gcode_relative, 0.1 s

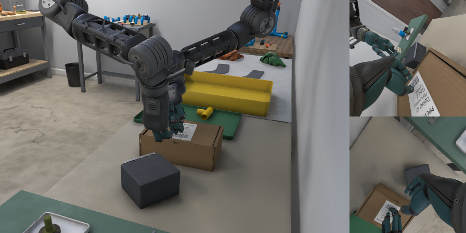R 318 -139 980, -74 37 -56, 50 -26 -83, 37, tips 15 21 124, 23 73 126, 6 73 125, -10 40 66. L 205 -86 907, 35 31 -88, -86 49 -17, 17, tips 16 -31 125, 24 -63 126, 6 -62 125, -10 -40 66. Base. Camera 1060 -271 1330, -90 18 -40, 18 98 4

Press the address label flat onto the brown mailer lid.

T1 G91 G1 X0.0 Y0.0 Z0.0 A0.0 B0.0 C0.0 S49.9
T2 G91 G1 X-2.9 Y2.7 Z14.7 A0.0 B0.0 C0.0 S52.6
T2 M100 (thumb) -0.6 -1.8 0.7
T2 M100 (middle) 0.0 -1.9 0.0
